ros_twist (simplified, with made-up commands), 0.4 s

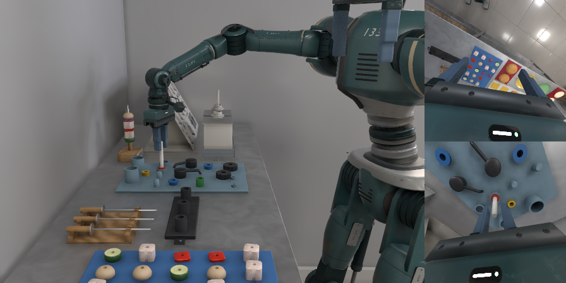R 570 -332 968, -1 -1 -100, 66 75 -1, 26. L 351 348 1294, 0 0 -100, 0 100 0, 110. Base. Camera 763 942 1341, -26 -93 -27, -96 27 0

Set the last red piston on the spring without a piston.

right_twist: {linear: {x: 0.000, y: 0.000, z: -0.001}, angular: {x: 0.00, y: 0.00, z: 0.00}}
right_gripper: {position: 0.010}
left_twist: {linear: {x: 0.000, y: 0.000, z: 0.000}, angular: {x: 0.00, y: 0.00, z: 0.00}}
left_gripper: {position: 0.110}
cmd_vel: {linear: {x: 0.000, y: 0.000}, angular: {z: 0.000}}
